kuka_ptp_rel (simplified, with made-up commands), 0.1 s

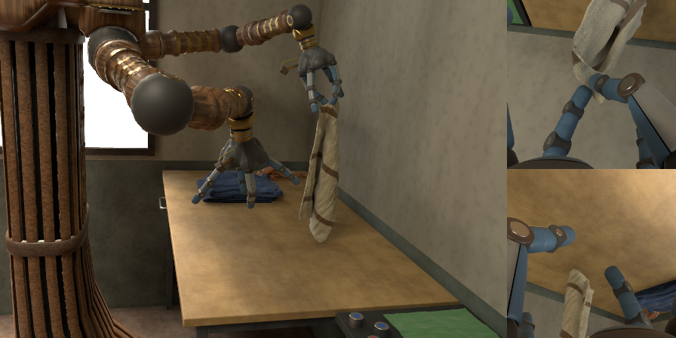R joints 83 83 -105 146 68 -73 -24, 449 -270 1059, 18 18 -97, -1 98 18, 60, tips 0 -40 179, 145 0 158, 0 40 179, -146 0 157. L joints 24 96 -78 98 78 -84 30, 760 -48 1308, 38 -18 -91, -63 66 -40, 3, tips 0 9 179, 116 0 177, 0 -13 180, -115 0 177. Torso joints 453. Base. Camera 132 -1509 1484, 25 93 -26, 97 -24 7

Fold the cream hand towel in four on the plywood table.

R: PTP_REL {A1 -0.19, A2 -0.02, A3 0.03, A4 -0.11, A5 0.02, A6 -0.05, A7 0.08}
R: GRIP(60.6)
L: PTP_REL {A1 0.04, A2 -0.06, A3 -0.02, A4 -0.12, A5 0.01, A6 0.06, A7 -0.15}
L: GRIP(0.0)
SET_base({forward -0.5, left -0.4, turn_left -0.01})
